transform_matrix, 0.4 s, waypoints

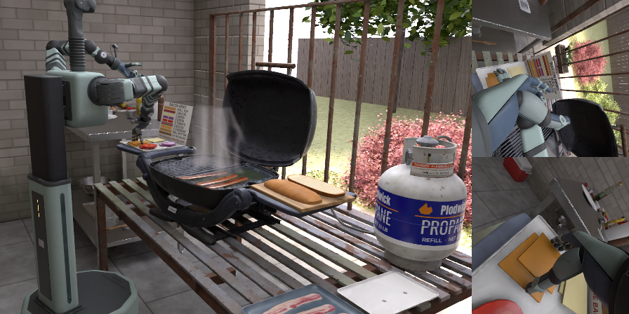R 473 169 276, -1 -2 -100, 18 98 -3, 81, tips 12 -11 103, 18 91 103, 3 92 104, -10 91 102. L 466 117 658, 68 -73 1, -48 -43 77, 39, tips 12 -4 104, 13 -74 105, 6 -37 62, -8 -34 55. Base. Camera -949 -1776 772, 73 64 -24, 66 -75 2
right matrix: -0.984 0.175 -0.010 0.473 0.176 0.984 -0.024 0.169 0.006 -0.025 -1.000 0.276; gripper: 0.081; thumb: 0.012 -0.011 0.103; index: 0.018 0.091 0.103; middle: 0.003 0.092 0.104; ring: -0.010 0.091 0.102
left matrix: 0.556 -0.477 0.681 0.466 0.528 -0.429 -0.733 0.117 0.641 0.767 0.013 0.658; gripper: 0.039; thumb: 0.012 -0.004 0.104; index: 0.013 -0.074 0.105; middle: 0.006 -0.037 0.062; ring: -0.008 -0.034 0.055
base: 0.000 0.000 0.000

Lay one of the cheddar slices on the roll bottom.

right matrix: -0.984 0.175 -0.006 0.472 0.176 0.984 -0.032 0.162 0.000 -0.033 -0.999 0.276; index: 0.018 0.090 0.104; middle: 0.003 0.089 0.106
left matrix: 0.556 -0.477 0.681 0.466 0.528 -0.430 -0.733 0.117 0.642 0.767 0.012 0.658; thumb: 0.012 -0.003 0.105; index: 0.013 -0.075 0.105
